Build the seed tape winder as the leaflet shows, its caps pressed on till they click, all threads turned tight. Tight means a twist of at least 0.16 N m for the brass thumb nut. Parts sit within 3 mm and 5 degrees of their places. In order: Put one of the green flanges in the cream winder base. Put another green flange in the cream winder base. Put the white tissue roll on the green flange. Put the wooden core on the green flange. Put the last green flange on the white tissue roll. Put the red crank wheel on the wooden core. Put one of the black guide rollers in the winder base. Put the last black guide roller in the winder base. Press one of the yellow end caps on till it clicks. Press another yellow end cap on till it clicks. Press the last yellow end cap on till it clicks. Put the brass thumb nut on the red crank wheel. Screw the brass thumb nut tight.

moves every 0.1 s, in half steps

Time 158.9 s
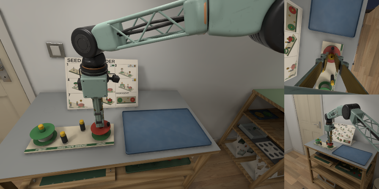C535 R466617357500600500514500401027e575502324

R500500500500580500500
R500500500500580500500
R500500500500580500500
R500500500500580500500
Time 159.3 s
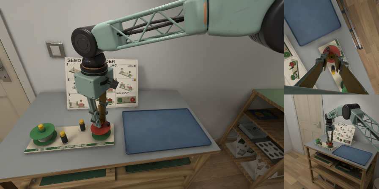C535 R466617357500600500454500411027e575502324

R500500500500582500500
R500500500500582500500
R500500500500580500500
R500500500500580500500
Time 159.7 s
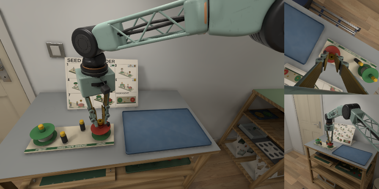C535 R466617357500600500411500454027e575502324

R500500500500582500500
R500500500500582500500
R500500500500580500500
R500500500500574500500
